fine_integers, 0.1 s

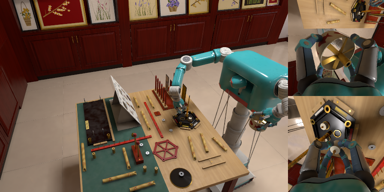R 481 -163 116, -31 3 -95, 58 -78 -22, 20, tips 0 -16 122, 15 0 123, 0 17 123, -18 0 123. L 314 350 377, -1 -49 -87, 69 -64 35, 91, tips 0 53 123, 51 0 123, 0 -51 123, -53 0 123. Base. Camera 1227 866 1178, -31 -74 -59, -92 40 -2
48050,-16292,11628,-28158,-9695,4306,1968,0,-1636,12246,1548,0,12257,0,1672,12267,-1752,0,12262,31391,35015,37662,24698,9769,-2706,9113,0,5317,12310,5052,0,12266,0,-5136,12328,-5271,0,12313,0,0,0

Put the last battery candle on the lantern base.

46902,-16606,7790,-28131,-9888,4264,497,100,-577,11753,47,400,11501,600,-29,11354,-368,600,11625,31392,34993,37665,24698,9769,-2709,7662,0,4326,12322,3560,-300,12105,200,-3747,12298,-3866,-300,12311,3,0,1
